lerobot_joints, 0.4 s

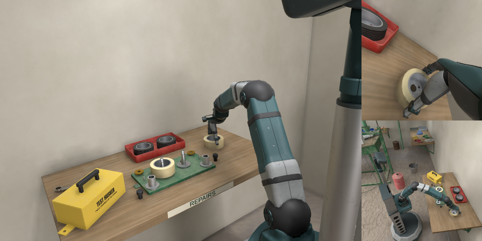R joints 46 30 85 28 0, 524 -457 890, 0 0 -100, 69 -72 0, 96, tips 15 -13 123, 21 105 125, 4 105 125. Torso joints 456. Base. Camera -68 630 1434, 55 -76 -34, -82 -56 -7
{"j1.pos": 45.9, "j2.pos": 29.8, "j3.pos": 85.4, "j4.pos": 28.0, "j5.pos": 0.2, "grip.pos": 100, "thumb_x.pos": 15.1, "thumb_y.pos": -13.2, "thumb_z.pos": 122.6, "index_x.pos": 21.1, "index_y.pos": 104.6, "index_z.pos": 124.6, "middle_x.pos": 4.2, "middle_y.pos": 104.8, "middle_z.pos": 125.1, "t1.pos": 456.3, "forward.pos": 0.0, "left.pos": 0.0, "turn_left.pos": 0.0}

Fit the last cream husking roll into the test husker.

{"j1.pos": 45.9, "j2.pos": 30.2, "j3.pos": 86.2, "j4.pos": 26.6, "j5.pos": 0.2, "grip.pos": 90, "thumb_x.pos": 15.0, "thumb_y.pos": -9.1, "thumb_z.pos": 123.8, "index_x.pos": 21.2, "index_y.pos": 104.9, "index_z.pos": 124.5, "middle_x.pos": 4.2, "middle_y.pos": 97.1, "middle_z.pos": 124.9, "t1.pos": 456.2, "forward.pos": 0.0, "left.pos": 0.0, "turn_left.pos": 0.0}
